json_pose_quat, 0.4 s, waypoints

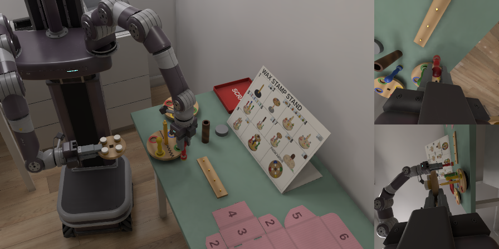R 449 165 168, -13 99 0, -1 0 -100, 11. L 427 470 134, -1 -1 -100, 63 -78 0, 23. Base. Camera 1444 370 1279, -70 8 -71, 11 99 0
{"right": {"position": [0.449, 0.165, 0.168], "rotation": [0.704, -0.707, -0.044, 0.048], "gripper": 0.011}, "left": {"position": [0.427, 0.470, 0.134], "rotation": [0.003, 0.943, 0.334, -0.006], "gripper": 0.023}, "base": [0.000, 0.000, 0.000]}

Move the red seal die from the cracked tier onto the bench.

{"right": {"position": [0.449, 0.164, 0.168], "rotation": [0.706, -0.706, -0.044, 0.048], "gripper": 0.000}, "left": {"position": [0.430, 0.485, 0.088], "rotation": [0.000, 0.943, 0.334, -0.002], "gripper": 0.000}}
